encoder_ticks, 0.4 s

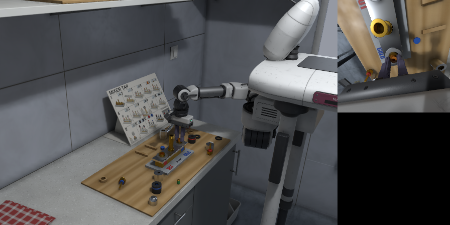R joints 74 96 -83 126 -81 91 -38, 622 -71 93, 0 0 -100, 100 0 0, 18. Torso joints 596. Base. Camera -73 1123 801, 50 -78 -39, -84 -55 3
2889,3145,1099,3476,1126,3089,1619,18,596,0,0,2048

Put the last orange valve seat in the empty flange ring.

2889,3145,1097,3476,1124,3088,1619,29,596,0,0,2048
